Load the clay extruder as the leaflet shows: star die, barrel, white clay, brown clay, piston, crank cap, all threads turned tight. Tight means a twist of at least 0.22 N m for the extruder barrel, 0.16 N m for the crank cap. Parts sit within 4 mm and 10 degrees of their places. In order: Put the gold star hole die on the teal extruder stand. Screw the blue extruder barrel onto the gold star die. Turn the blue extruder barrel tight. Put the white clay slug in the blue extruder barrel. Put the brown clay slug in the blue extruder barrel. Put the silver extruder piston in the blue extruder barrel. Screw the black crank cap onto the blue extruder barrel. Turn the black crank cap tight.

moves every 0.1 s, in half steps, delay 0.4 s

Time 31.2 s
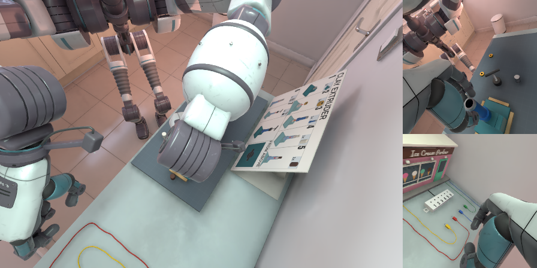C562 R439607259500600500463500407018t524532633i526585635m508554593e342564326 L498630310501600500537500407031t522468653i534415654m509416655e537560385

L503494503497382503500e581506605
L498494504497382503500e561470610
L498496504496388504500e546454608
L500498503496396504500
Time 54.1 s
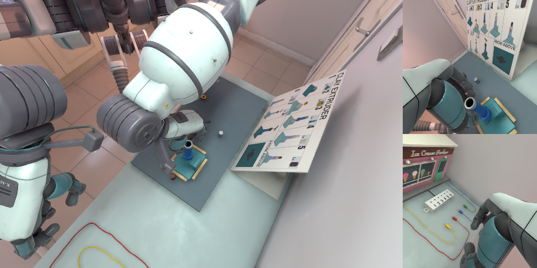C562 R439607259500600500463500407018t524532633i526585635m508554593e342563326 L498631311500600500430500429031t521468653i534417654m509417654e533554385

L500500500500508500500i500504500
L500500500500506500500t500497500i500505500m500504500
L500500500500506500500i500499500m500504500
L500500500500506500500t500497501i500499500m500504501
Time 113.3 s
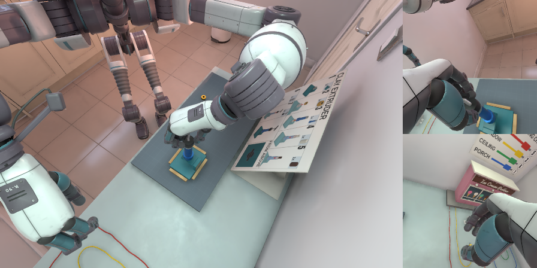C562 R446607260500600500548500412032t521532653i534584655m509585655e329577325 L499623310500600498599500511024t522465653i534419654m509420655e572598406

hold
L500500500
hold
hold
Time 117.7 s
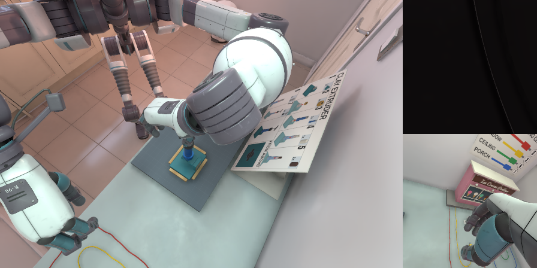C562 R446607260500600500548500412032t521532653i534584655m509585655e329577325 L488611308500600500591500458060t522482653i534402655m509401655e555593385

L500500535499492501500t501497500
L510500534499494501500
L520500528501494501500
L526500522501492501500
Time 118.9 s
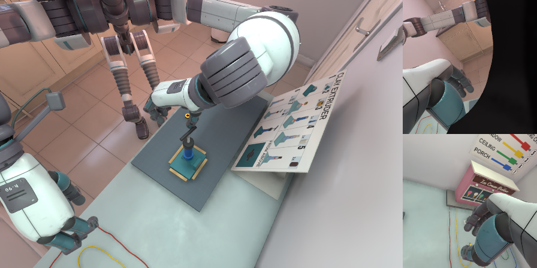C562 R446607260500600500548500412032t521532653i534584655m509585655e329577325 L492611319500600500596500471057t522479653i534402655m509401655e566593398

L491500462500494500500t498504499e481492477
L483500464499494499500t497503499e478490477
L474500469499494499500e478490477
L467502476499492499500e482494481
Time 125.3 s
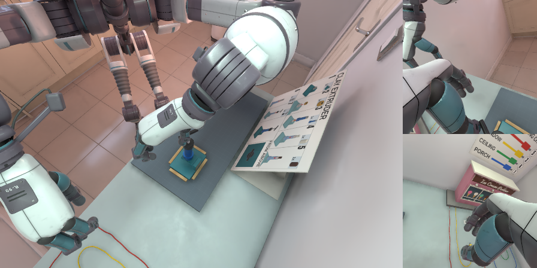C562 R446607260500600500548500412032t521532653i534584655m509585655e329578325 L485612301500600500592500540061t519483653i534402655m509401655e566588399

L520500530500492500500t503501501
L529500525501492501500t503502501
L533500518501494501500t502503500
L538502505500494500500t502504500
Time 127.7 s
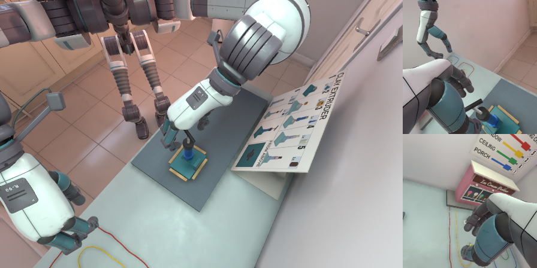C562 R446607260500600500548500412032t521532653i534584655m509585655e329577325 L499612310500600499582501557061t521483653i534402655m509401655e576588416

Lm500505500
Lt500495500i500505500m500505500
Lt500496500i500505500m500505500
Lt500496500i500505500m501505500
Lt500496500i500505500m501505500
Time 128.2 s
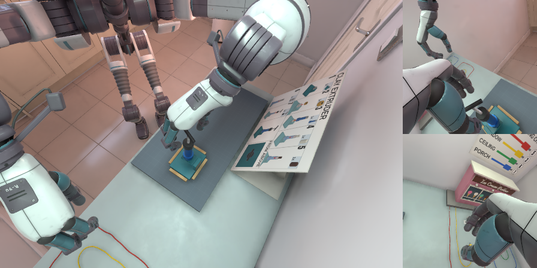C562 R446607260500600500548500412032t521532653i534584655m509585655e329577325 L499612310500600499582500557055t521480654i534405655m509405655e576588416

Lt500495500i500505500m500505500
Lt500495500i500505500m500506500
Lt500495500i500505500m500506500
Lt500495500i500505500m500506500
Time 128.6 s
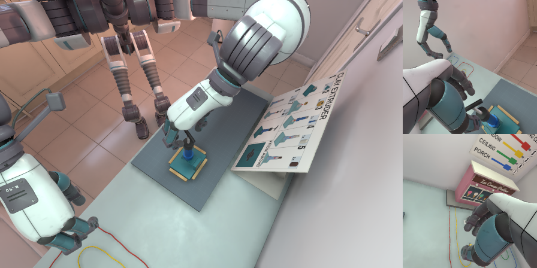C562 R446607260500600500548500412032t521532653i534584655m509585655e329577325 L499612310500600500582500557044t522475654i534411655m509411655e576588416

Lt500495500i500505500m500506500
Lt500495500i500505500m500506500
Lt500495500i500505500m500506500
Lt500494500i500505500m500506500
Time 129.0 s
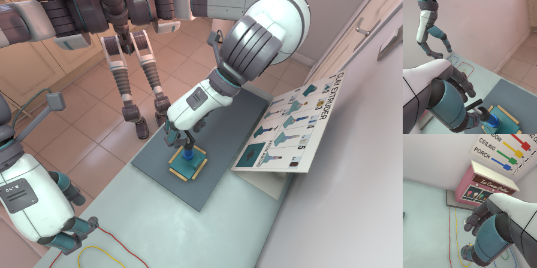C562 R446607260500600500548500412032t521532653i534584655m509585655e329577325 L499612310500600499582500557032t522470654i534417655m509418655e576588416

Lt500494500i500505500m500506500
Lt499494500i500505500m500506500
Lt499494500i500506500m500506500
Lt500494500i500506500m500501500
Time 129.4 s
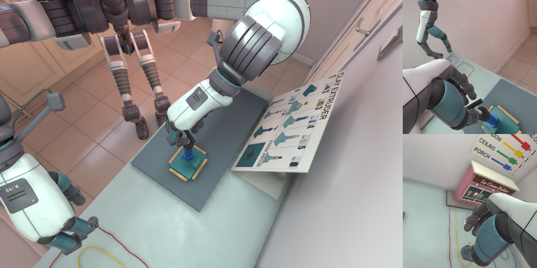C562 R446607260500600500548500412032t521532653i534584655m509585655e329577325 L499612310500600499582500557019t522464654i534423655m509425655e576588416

Lt500499499i500506500m500500499
Lt500496499i500501500m500504499
L500502500t501487496i499505498m499509497
Lt502477493i498509496m499512495
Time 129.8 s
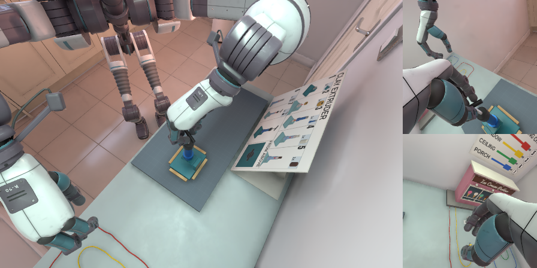C562 R446607260500600500548500412032t521532653i534584655m509585655e329577325 L499612310500600499582500557007t521458654i534430655m509430656e576588416

Lt503471489i497512494m498514492
hold
Li497512495m498515493
hold
hold
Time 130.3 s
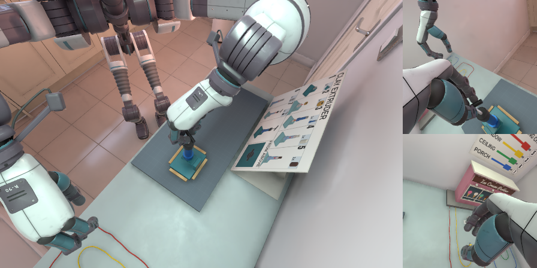C562 R446607260500600500548500412032t521532653i534584655m509585655e329577325 L499612310500600499582500557004t521456654i534432655m510431655e576588416

L500502500500530500500
L500502500501560499500e479518454
L500502500503576500500
L497502500503576500500
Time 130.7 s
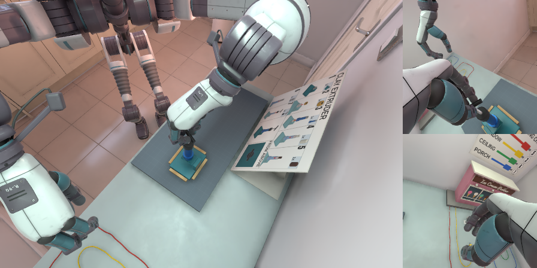C562 R446607260500600500548500412032t521532653i534584655m509585655e329577325 L499612310500600499582500557004t521455653i533431654m509431655e576588416

L499504501503576500500e457516431
L499504501501574499500
L499504501501562499500
L500504500501548499500e467498456
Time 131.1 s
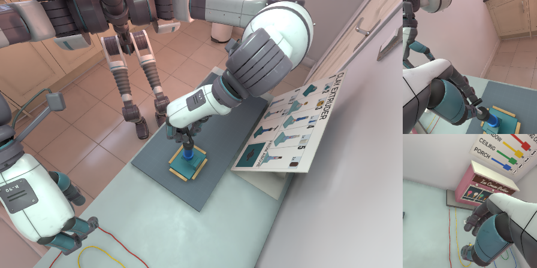C562 R446607260500600500548500412032t521532653i534584655m509585655e329577325 L499612310500600499598500521003t522456653i533431655m509432655e573591409

L500504500501540499500
L499504501501536499500
L499504501501528499500t500473490i498516494m499512494
L500504500501520499500
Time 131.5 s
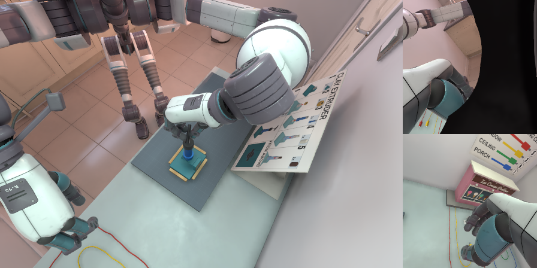C562 R446607260500600500548500412032t521532653i534584655m509585655e329577325 L499612310499600499597501475003t522456654i533430655m509433655e565594396

L501504501500514497500
L501504501500512497500
L501504501501514499500
L501504501501514499500
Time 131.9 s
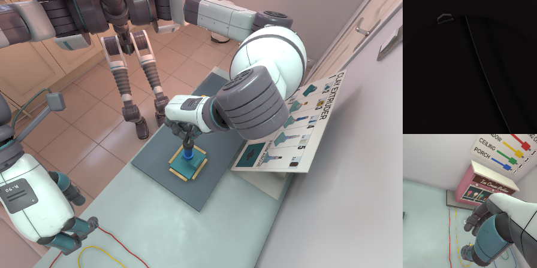C562 R446607260500600500548500412032t521532653i534584655m509585655e329577325 L498612310499600500589501455004t523456654i534430655m509434655e560594390

L501504501501514499500t499472489m499510494
L501504501500514500500e492494491
L501504501500514500500
L501500501500496500500
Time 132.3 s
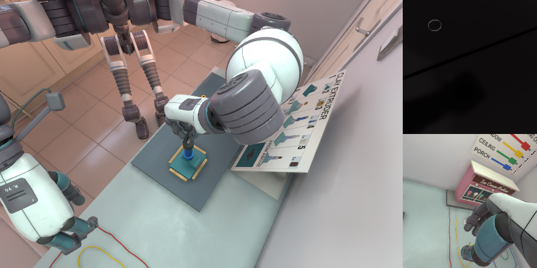C562 R446607260500600500548500412032t521532653i534584655m509585655e329577325 L498612310499600500585501447004t524456654i535430655m509435655e558594388

hold
hold
Lt498472489m498510495
hold
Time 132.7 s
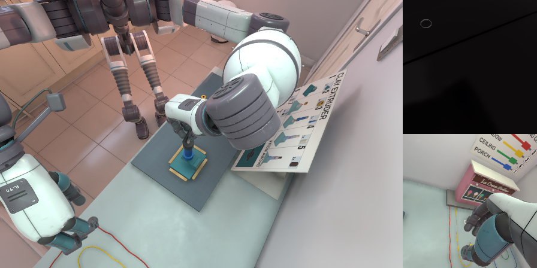C562 R446607260500600500548500412032t521532653i534584655m509585655e329578325 L498612310499600500580501440004t524456654i535430655m510435654e556593387

Lt498484495i498509497m499506497
L501500501t500499500i500501500m500501500
Lt500501500i500499500m500499500
hold
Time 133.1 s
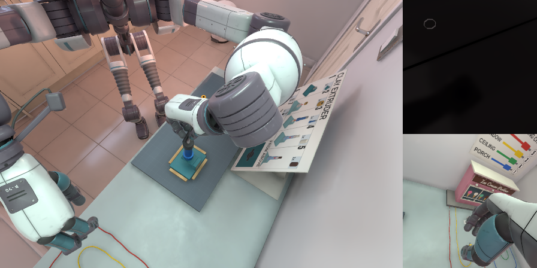C562 R446607260500600500548500412032t521532653i534584655m509585655e329578325 L498612310499600500583501444004t523456654i535430655m510434655e557593387

L500500500t500500499i500499499m500499499
Lt500500499i500499500
Lt500504500i500496500m500495500
Lt499507500i500492500m500489500
Lt498509500i499491499m499487500
Lt498509500i499490500m499488500
Lt499507500i499493500m499491500
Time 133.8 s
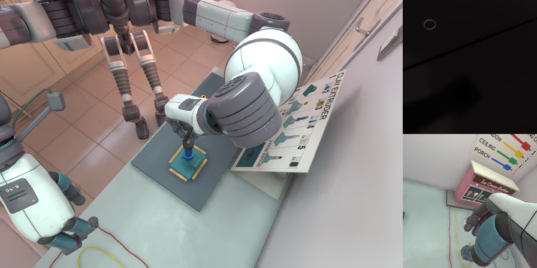C562 R446607260500600500548500412032t521532653i534584655m509585655e329578325 L498612310499600500583501444009t524459654i535427655m510432655e557593387

Lt499503500
hold
hold
hold
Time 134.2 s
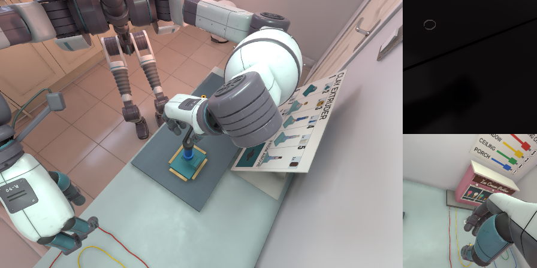C562 R446607260500600500548500412032t521532653i534584655m509585655e329578325 L498611310499600500583501444031t522469654i534417655m510417655e557593387

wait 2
L500498500
hold
L500498500
L501486501
L500458503
L489436518
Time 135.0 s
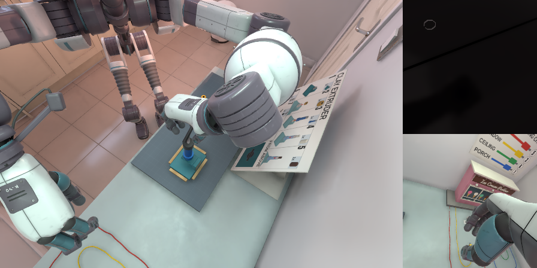C562 R446607260500600500548500412032t521532653i534584655m509585655e329578325 L498611310499600500583501444036t521471654i534414655m509414655e557593387

L474428546
L467438564e516472526
L471454563e520476530
L477474546
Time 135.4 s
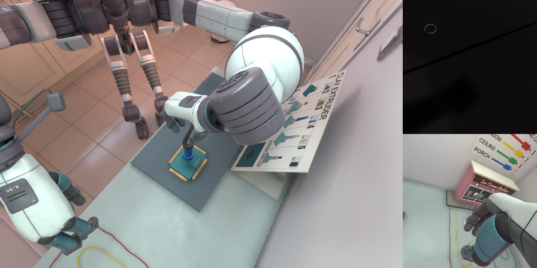C562 R447607260500600500548500412032t521532653i534584655m509585655e329578325 L499608311499600500583501444036t521471654i534414655m509414655e556592387

L489492524
hold
L500502497
hold
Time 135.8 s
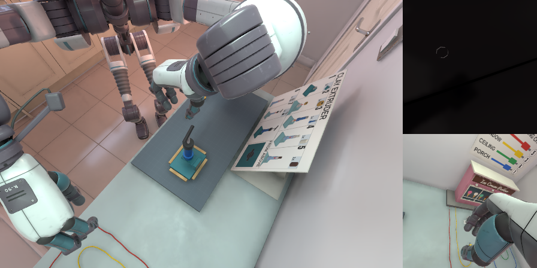C562 R446606260500600500548500412032t521532653i534584655m509585655e329577325 L493595321500600499583500444036t521471654i534414655m509414655e558586391

L500500500
hold
hold
hold
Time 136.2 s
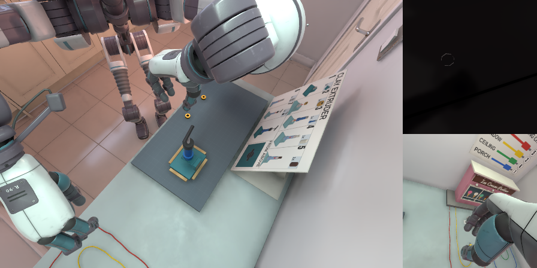C562 R446607260500600500548500412032t521532653i534584655m509585655e329577325 L492594324499600500583500444036t521471654i534414655m509414655e559586392

hold
hold
hold
hold
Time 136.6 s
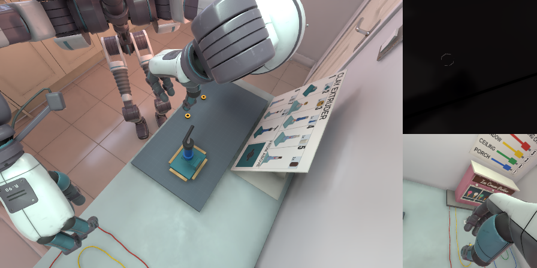C562 R446607260500600500548500412032t521532653i534584655m509585655e329577325 L492594324499600500583500444036t521471654i534414655m509414655e559586392

hold
hold
hold
hold
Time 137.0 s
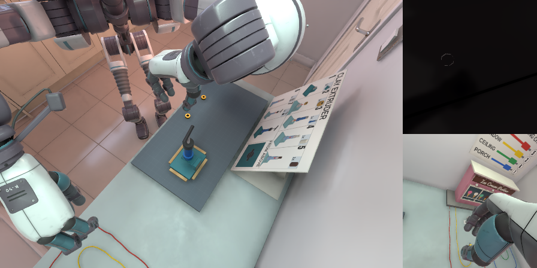C562 R446607260500600500548500412032t521532653i534584655m509585655e329577325 L492594324499600500583501444036t521471654i534414655m509414655e559586392

hold
